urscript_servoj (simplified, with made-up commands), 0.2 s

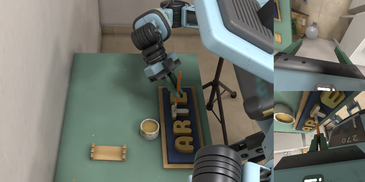R joints 103 39 -61 116 -58 86 124, 359 -65 129, -50 52 -69, -72 -70 0, 9. L joints 35 123 19 94 125 -105 14, 395 478 330, 0 0 -100, 0 100 0, 110. Torso joints 299. Base. Camera 525 749 1016, -3 -68 -73, -100 2 2
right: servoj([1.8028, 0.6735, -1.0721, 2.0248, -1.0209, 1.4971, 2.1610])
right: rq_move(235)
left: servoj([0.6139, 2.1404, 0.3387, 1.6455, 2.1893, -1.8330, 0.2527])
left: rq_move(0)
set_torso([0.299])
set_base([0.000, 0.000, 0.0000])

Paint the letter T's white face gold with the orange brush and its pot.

right: servoj([1.8014, 0.6780, -1.0723, 2.0301, -1.0182, 1.4982, 2.1635])
right: rq_move(255)
set_base([0.000, 0.000, -0.0001])
